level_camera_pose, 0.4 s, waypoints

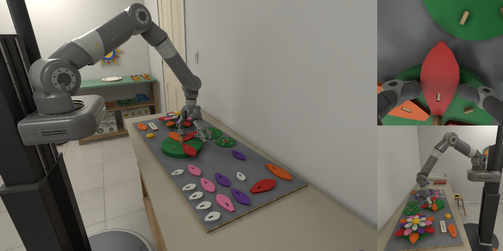R -9 518 1063, -6 99 -11, 84 -1 -54, 50, tips 0 -38 161, 30 109 169, 0 35 162, -30 109 169. Base. Camera 563, -1 39 92, 100 3 0
R498629516494599489584499446050t500500500i500500500m500500500r500500500 B500500500

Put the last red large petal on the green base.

R498628516494599489583499445051t500500499i500514489m500501501r500514489
